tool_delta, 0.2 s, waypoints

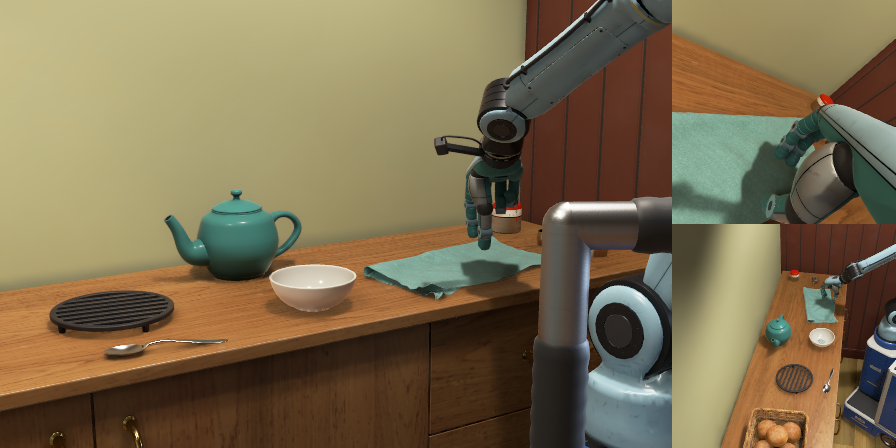R 243 357 1524, 3 100 7, 1 -7 100, 45, tips 18 24 148, 28 87 149, 7 87 149, -12 48 79, -26 46 71. Camera 433, 0 22 98, 100 1 0

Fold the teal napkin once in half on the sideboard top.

R553456501504503477501t500500500i501500500r500500500l500500500
